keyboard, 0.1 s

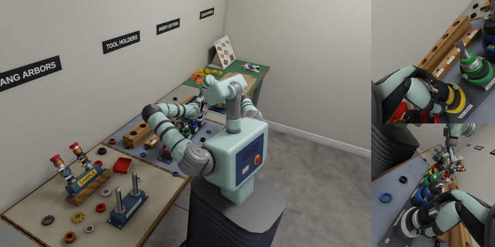R 143 871 1524, -1 100 0, -65 -1 -76, 53, tips 12 6 105, 20 72 106, 5 72 105. L 2 871 1257, 0 100 1, 85 0 -53, 53, tips 13 -6 104, 20 -72 105, 6 -72 105. Base. Camera 1002, 3 55 84, 100 -6 0

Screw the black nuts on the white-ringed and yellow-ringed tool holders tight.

R> q3 L> q3
